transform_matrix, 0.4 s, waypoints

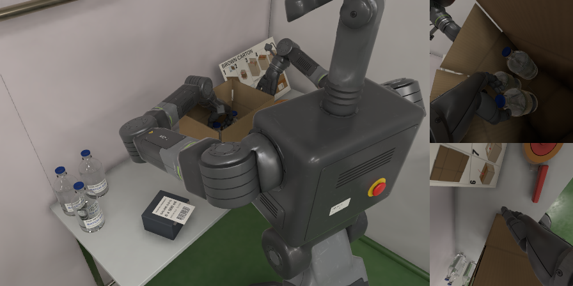R 586 -217 981, 5 96 -29, -1 -29 -96, 28, tips 55 104 74, 26 141 101, 4 154 102, -18 145 97, -40 123 85. L 517 -42 936, 13 12 -98, -13 99 10, 47, tips 15 -16 124, 23 -78 125, 6 -78 126, -10 -41 66, -21 -39 60. Base. Camera -367 460 1705, 67 -37 -64, -49 -87 -2
right matrix: 0.999 -0.014 0.050 0.586 -0.052 -0.290 0.956 -0.217 0.001 -0.957 -0.290 0.981; gripper: 0.028; thumb: 0.055 0.104 0.074; index: 0.026 0.141 0.101; middle: 0.004 0.154 0.102; ring: -0.018 0.145 0.097; little: -0.040 0.123 0.085
left matrix: -0.984 -0.126 0.129 0.517 -0.111 0.987 0.119 -0.042 -0.142 0.103 -0.985 0.936; gripper: 0.047; thumb: 0.015 -0.016 0.124; index: 0.023 -0.078 0.125; middle: 0.006 -0.078 0.126; ring: -0.010 -0.041 0.066; little: -0.021 -0.039 0.060
base: 0.000 0.000 0.000

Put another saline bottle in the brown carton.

right matrix: 0.999 -0.014 0.051 0.586 -0.053 -0.291 0.955 -0.217 0.002 -0.957 -0.291 0.981; gripper: 0.027; index: 0.026 0.141 0.099; ring: -0.017 0.145 0.097; little: -0.039 0.123 0.085
left matrix: -0.984 -0.126 0.129 0.516 -0.111 0.987 0.119 -0.043 -0.142 0.103 -0.985 0.975; thumb: 0.015 -0.015 0.124
